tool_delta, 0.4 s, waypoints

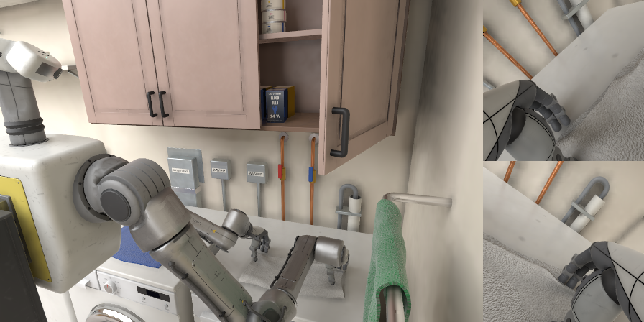R 285 728 877, 8 99 14, 49 -16 86, 55, tips 13 17 134, 25 87 135, 7 88 135, -11 88 131. L 34 731 1014, 4 100 5, -58 6 -81, 45, tips 13 -20 135, 25 -81 135, 7 -82 135, -11 -82 131. Camera 754, -2 32 95, 100 5 0

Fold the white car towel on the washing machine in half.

R499497506512500500474t502516499i500488499m500492499r500489500 L501500502500500500503t499503500i500500500m500500500r500500500
